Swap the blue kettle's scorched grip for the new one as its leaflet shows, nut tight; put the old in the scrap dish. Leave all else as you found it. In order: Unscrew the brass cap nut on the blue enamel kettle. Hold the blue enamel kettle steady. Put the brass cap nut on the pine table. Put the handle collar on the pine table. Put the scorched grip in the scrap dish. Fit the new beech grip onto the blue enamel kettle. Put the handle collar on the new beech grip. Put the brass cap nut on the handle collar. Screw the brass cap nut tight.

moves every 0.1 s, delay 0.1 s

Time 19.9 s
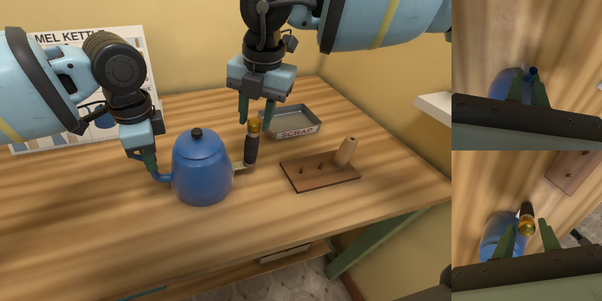C545 R517571341500600500581500441040e585514307 L462588328500600500470500595014e404536277

R500500500500555500500
R501500500500554501500e498489496
R500500500500550501500
R500500500499532500500
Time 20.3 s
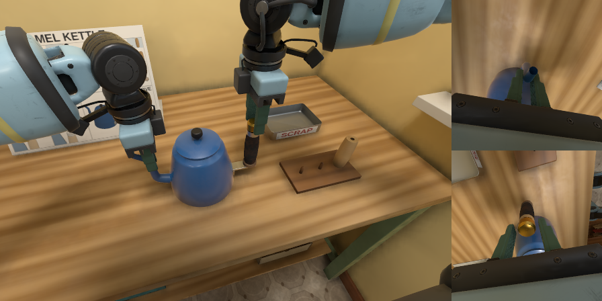C545 R517571341500600501513501401040e584510306 L462588328500600500470500595014e404536277

R500500500499512500500
hold
R500500500500500500460
hold
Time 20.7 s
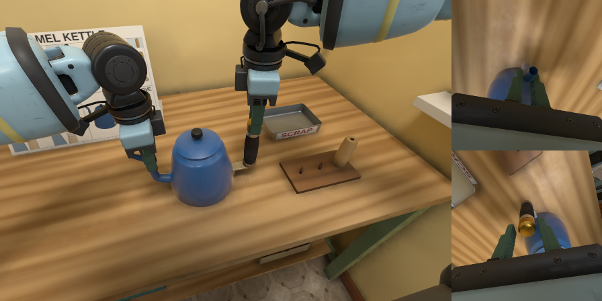C545 R517571341500600500494500400040e584509305 L462588328500600500470500595014e404536277

hold
hold
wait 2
R500500500500477500500
R500500500500454500500
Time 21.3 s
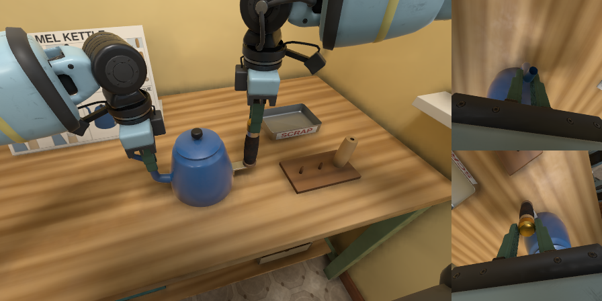C545 R517571341500600500494500400029e584509305 L462588328500600500470500595014e404536277

R500500500500446500500
R500500500501446500500e502506502
R500500499501445500500
R500500499501445500500
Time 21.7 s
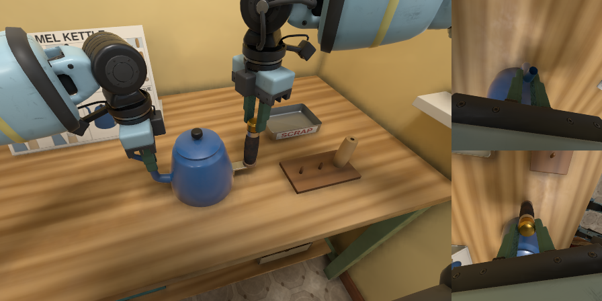C545 R517571341500600500562500422029e585512307 L462588328500600500470500596014e404536277

R500500500500446500500
R499500500500446500500
R500500500501445500500e502507502
R500500500500445500500
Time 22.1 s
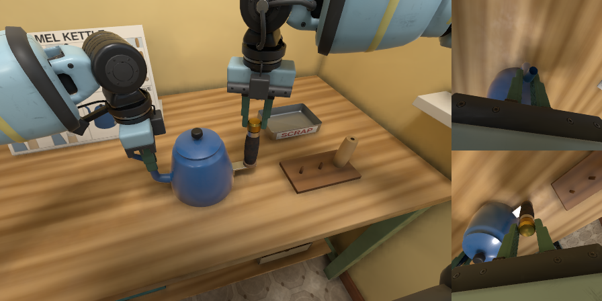C545 R517571341500600500600500492029e586516308 L462588328500600500471500596014e404536277

R500500499500446500500
R500500499500446500500e503506501
R500500500500445500500
R500500500500445500500
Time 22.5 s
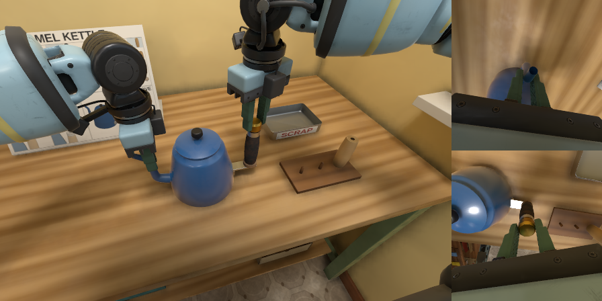C545 R517571341500600500575500567029e586519309 L462588328500600500471500596014e404536277

R501500500500446500500
R501500500500445500500e501504501
R501500500500445500500
R501500500500446500500
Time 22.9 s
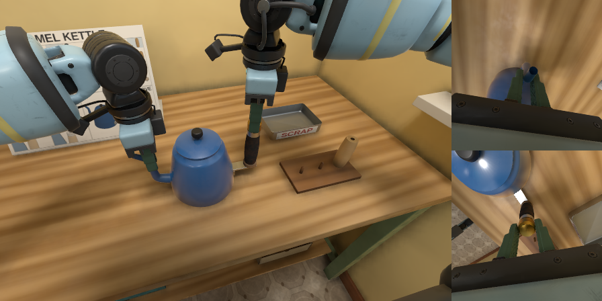C545 R517571341500600500502500600029e586522310 L462588328500600500471500596014e404536277

R501500500500446500500
R500500501500445500500e502504500
R500500501500445500500
R500500501500446500500
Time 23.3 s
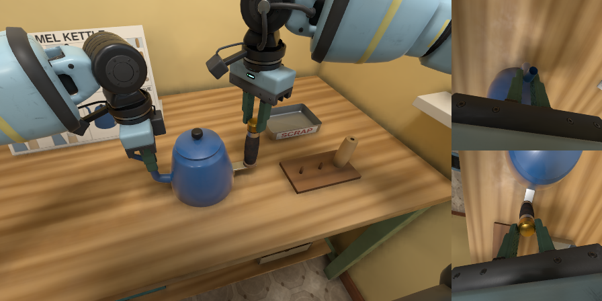C545 R517571341500600500429500570029e586525311 L462588328500600500470500595014e404536277

R500500501501446500500
R500500500501445501500e500503501
R500500500500445500500
R499500500500445500500
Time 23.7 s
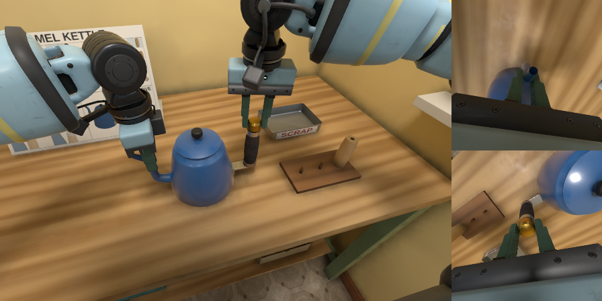C545 R517571341500600500400500497029e586527311 L462588328500600500470500595014e404536277

R499500500500445501500
R499500500500449501512e499502501
R499500500500468500500
hold
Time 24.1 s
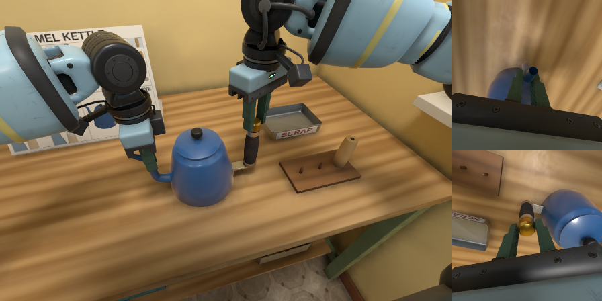C545 R517571341500600500432500426037e586529312 L462588328500600500470500595014e404536277

R500501500500498501500
hold
hold
hold
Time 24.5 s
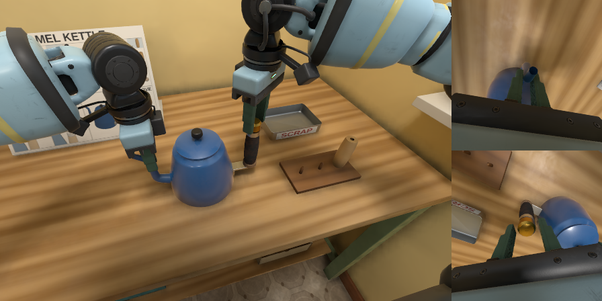C545 R517571341500600500441500420041e586529312 L462588328500600500470500595014e404536277

R500500500500523500500
R500500500500546500500
R500500500499554500500
R500500500499554500500e499494499
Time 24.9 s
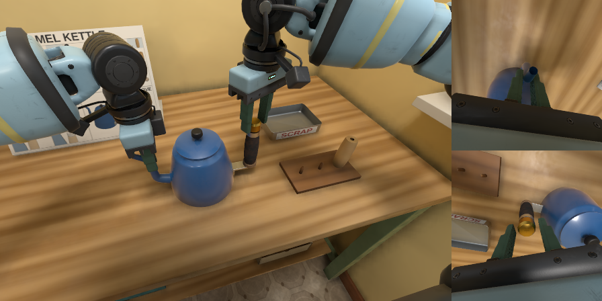C545 R517571341500600500418500443041e586529311 L462588328500600500470500595014e404536277

R500500500500555500500
R500499500500555500500
R500499500499555500500
R499500500499555500500e498493499
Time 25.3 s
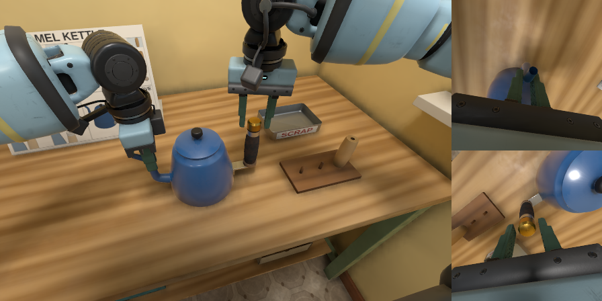C545 R517570341500600500402500521041e587526311 L462588328500600500470500595014e404536277

R499501500500554500500
R500500500500554500500
R501500500500555500500
R500500500500555500500e500492498
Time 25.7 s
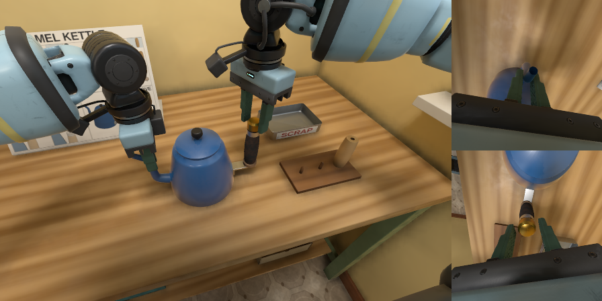C545 R517571341500600500448500585041e586524310 L462588328500600500470500595014e404536277

R500500500500554500500
R500499500500554500500
R500500500500555500500e500494498
R500500500500555500500
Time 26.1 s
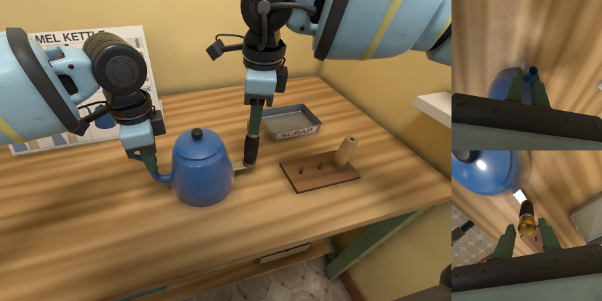C545 R517571341500600500526500597041e586522310 L462588328500600500470500595014e404536277

R500500500500555500500e499490497
R500500500500555500500
R500499500500555500500
R500500500500554501500
